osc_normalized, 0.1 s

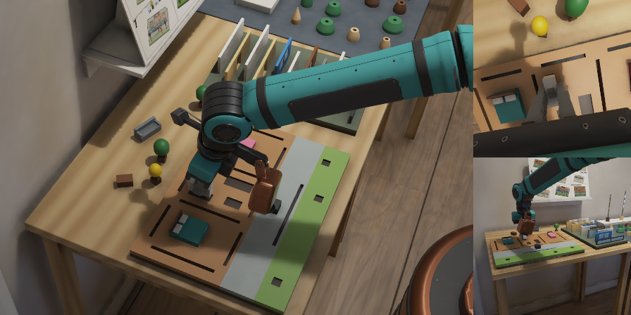R 793 0 815, 20 -8 -98, -32 -95 2, 17. Camera 702 810 1830, 2 -66 -75, -99 -9 5

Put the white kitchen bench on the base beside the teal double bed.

[-0.002, 0.002, -0.017, 0.000, 0.000, 0.000, 1.00]
